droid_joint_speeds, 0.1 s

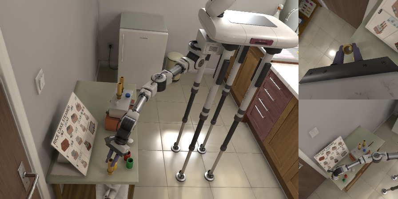R joints -37 83 -90 30 75 -56 22, 753 643 122, 34 38 -86, 75 -66 0, 26. Torso joints 673. Base. Camera 715 1347 1113, -12 -77 -62, -99 6 12

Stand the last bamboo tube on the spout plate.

[0.70, 0.32, -0.03, 1.08, 0.33, -0.21, -0.28, 0.79, -0.002, 0.000, 0.000, 0.00]
